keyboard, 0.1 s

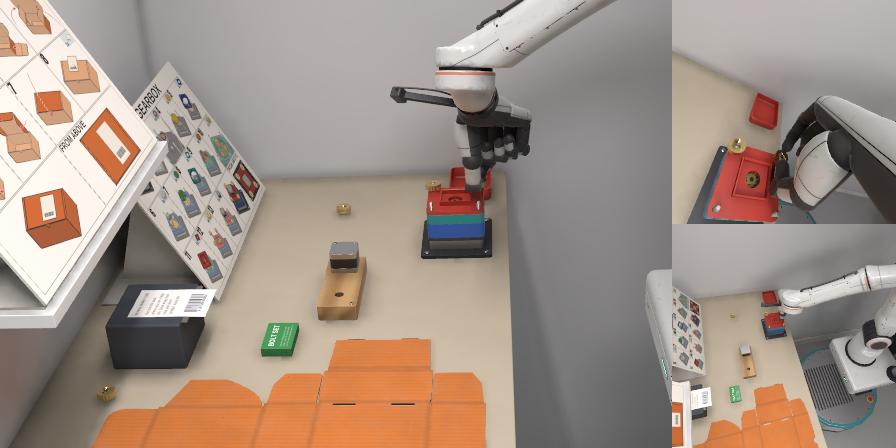R 174 791 1708, 0 100 4, 38 -4 92, 7, tips 23 45 154, 26 84 156, 9 62 99, -14 58 88, -30 57 79. Base. Camera 1677, -4 44 90, 100 9 0

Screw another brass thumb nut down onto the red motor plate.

> a1 e12 x7 thumb 1 2 0 index 0 -2 0 middle 0 0 -1 little -1 1 -2
